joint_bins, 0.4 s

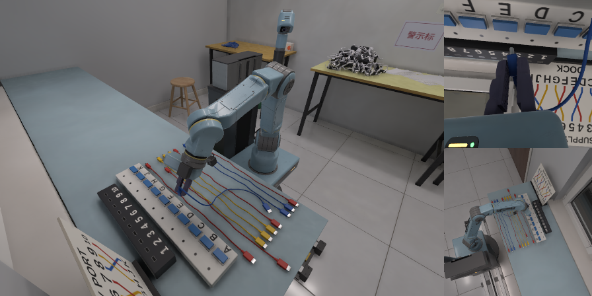R joints 57 23 -33 86 -4 56 -33, 136 -577 110, -3 -45 -89, 95 26 -16, 11. Torso joints 176. Base. Camera 478 -782 555, -55 58 -60, 72 70 2

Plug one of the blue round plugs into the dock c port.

102 142 116 121 146 92 199 1 128 128 128 128
